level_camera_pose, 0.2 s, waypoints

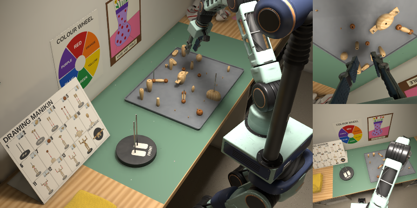R 177 1183 1785, -18 94 27, -84 0 -54, 37. Base. Camera 1339, 0 65 76, 100 0 0
R544796696482594527416500446037 B500500500

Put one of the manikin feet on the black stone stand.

R529807714480592533414500449037
